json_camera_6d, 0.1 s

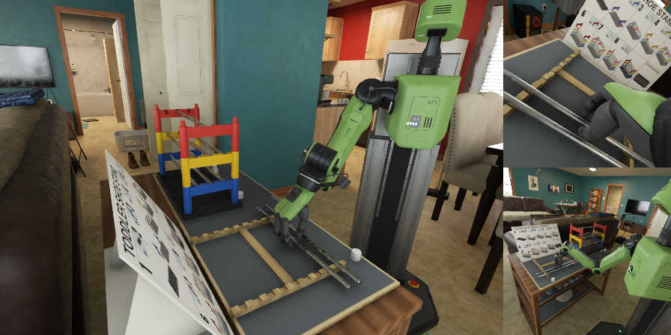R 109 187 695, 7 92 39, -87 25 -42, 18, tips 15 31 124, 24 63 125, 6 63 125, -10 40 66. Base. Camera 441, 3 -94 -34
{"arm": {"position": [0.109, 0.187, 0.695], "rotation": [0.485, 0.313, -0.817, -0.872, 0.247, -0.423], "gripper": 0.018, "thumb": [0.015, 0.031, 0.124], "index": [0.024, 0.063, 0.125], "middle": [0.006, 0.063, 0.125], "ring": [-0.010, 0.040, 0.066]}, "base": [0.000, 0.000, 0.000]}

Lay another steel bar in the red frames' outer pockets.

{"arm": {"position": [0.109, 0.186, 0.695], "rotation": [0.484, 0.314, -0.817, -0.872, 0.245, -0.423], "gripper": 0.008, "thumb": [0.015, 0.040, 0.124], "index": [0.022, 0.057, 0.125], "middle": [0.004, 0.057, 0.125], "ring": [-0.010, 0.040, 0.066]}, "base": [0.000, 0.000, 0.000]}
